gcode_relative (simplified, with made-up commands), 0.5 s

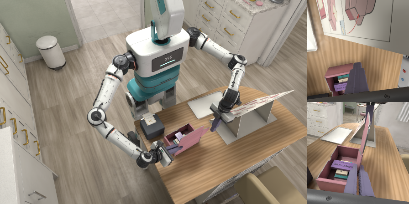R 507 -139 109, -3 87 -49, 100 3 1, 6. L 526 80 136, 9 -20 -98, 100 -1 10, 0. Base. Camera 834 -520 1183, -50 31 -81, 52 85 1

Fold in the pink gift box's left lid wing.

T1 G91 G1 X0.0 Y0.0 Z0.0 A0.0 B0.0 C0.0 S0.0
T2 G91 G1 X-29.5 Y-26.4 Z-1.9 A-0.3 B0.0 C0.7 S0.0
